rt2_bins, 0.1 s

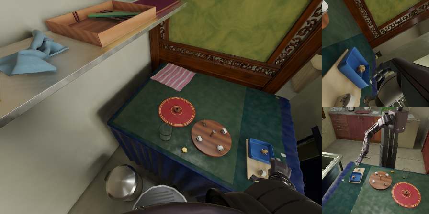R 179 -557 84, 7 -47 -88, 73 -58 37, 40, tips 12 13 104, 20 65 105, 6 66 106, -8 34 55, -18 33 49. Base. Camera 122 -14 724, 62 -9 -78, -15 -99 0

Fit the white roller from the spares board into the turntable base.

0 127 129 128 127 129 129 129 128 128 128 128 128 128 128 128 128 128 128 128 128 128 128 128 128 128
